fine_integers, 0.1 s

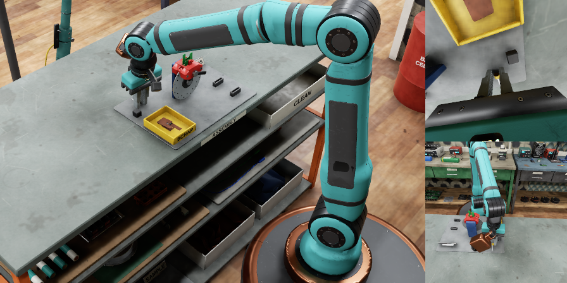R 661 212 20, 14 0 -99, 1 100 0, 15. Camera -399 1029 1071, 51 -54 -67, -70 -71 4
66127,21224,2007,84,30045,-14,1527

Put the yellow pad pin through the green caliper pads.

66114,21247,2018,85,30009,-55,0
